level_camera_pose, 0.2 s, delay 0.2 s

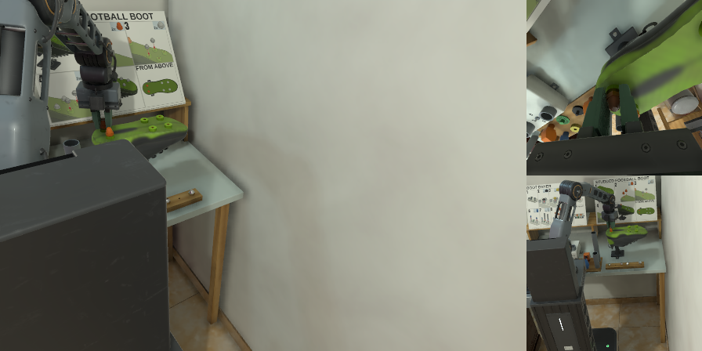R -369 474 852, 0 100 0, 98 0 21, 16. Base. Camera 689, 8 57 82, 99 -14 0
R408618463500600500598500521016 B500500500

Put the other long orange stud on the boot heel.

R408619463500600500578500438009
